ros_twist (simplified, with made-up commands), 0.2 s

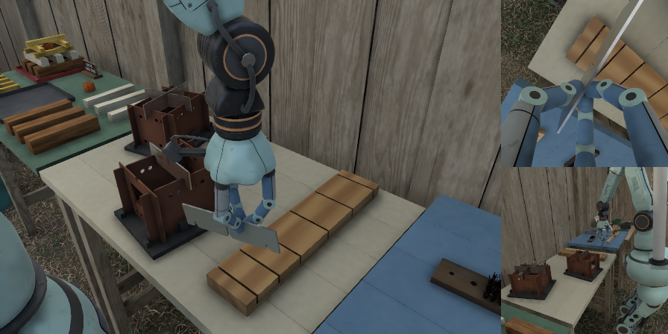R 280 -140 166, -1 0 -100, 100 9 -1, 0, tips 0 -9 146, 6 5 145, -5 4 145. Base. Camera -39 -446 543, 63 56 -54, 65 -76 -3

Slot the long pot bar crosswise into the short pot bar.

twist: {linear: {x: 0.057, y: 0.134, z: 0.152}, angular: {x: 0.08, y: 0.07, z: 1.10}}
gripper: {position: 0.003}
thumb: {thumb_x: 0.000, thumb_y: 0.000, thumb_z: 0.000}
index: {index_x: 0.000, index_y: 0.000, index_z: 0.000}
middle: {middle_x: 0.000, middle_y: 0.000, middle_z: 0.000}
cmd_vel: {linear: {x: 0.000, y: 0.000}, angular: {z: 0.00}}
